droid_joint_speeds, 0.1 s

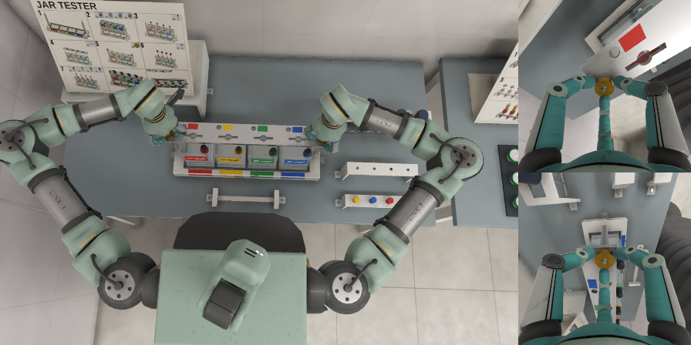R joints 92 48 -95 115 -123 105 68, 449 -226 235, 0 0 -100, -83 56 0, 35, tips 0 -25 147, 22 12 146, -22 12 147. L joints 100 47 -105 114 -116 96 -60, 451 229 236, 0 0 -100, -12 -99 0, 31, tips 0 24 146, 19 -13 146, -20 -12 146. Torso joints 417. Base. Camera 80 -44 1283, 24 0 -97, 3 -100 0

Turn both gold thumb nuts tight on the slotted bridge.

[0.21, -0.03, -0.28, 0.00, 0.18, -0.21, -2.06, 0.75, 0.000, 0.000, 0.000, 0.000, 0.000, 0.000, 0.000, 0.000, 0.000, -0.19, 0.02, 0.27, -0.01, -0.18, 0.25, 2.00, 0.76, 0.000, 0.000, 0.000, 0.009, 0.001, 0.001, 0.000, 0.000, 0.000, 0.000, 0.000, 0.000, 0.00]
